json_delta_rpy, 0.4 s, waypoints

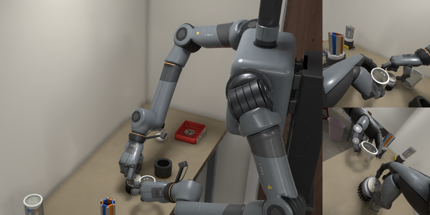R 455 -5 51, -1 2 -100, 18 98 1, 25, tips 17 18 108, 27 75 109, 6 45 64, -14 43 57. L 379 72 92, 36 -74 -56, -90 -44 0, 49, tips 17 -13 124, 26 -79 124, 6 -78 125, -14 -42 57. Camera 0 1388 1198, 22 -84 -50, -96 -26 3

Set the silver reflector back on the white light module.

{"right": {"position": {"x": -0.1, "y": 0.0, "z": -0.4}, "rotation": {"roll": 0.0, "pitch": 0.0, "yaw": 1.3}, "grip": 0.30, "thumb": {"thumb_x": -0.3, "thumb_y": -2.6, "thumb_z": 0.1}, "index": {"index_x": 0.0, "index_y": 2.5, "index_z": 0.2}, "middle": {"middle_x": 0.0, "middle_y": 0.1, "middle_z": 0.0}, "ring": {"ring_x": 0.2, "ring_y": -0.5, "ring_z": 0.8}}, "left": {"position": {"x": 0.7, "y": 0.1, "z": 0.4}, "rotation": {"roll": -0.2, "pitch": -0.1, "yaw": 0.0}, "grip": 0.36, "thumb": {"thumb_x": 1.5, "thumb_y": -23.0, "thumb_z": -4.0}, "index": {"index_x": -1.0, "index_y": 12.6, "index_z": -1.8}, "middle": {"middle_x": 0.0, "middle_y": 11.5, "middle_z": -3.3}, "ring": {"ring_x": 0.2, "ring_y": 0.7, "ring_z": 0.4}}}
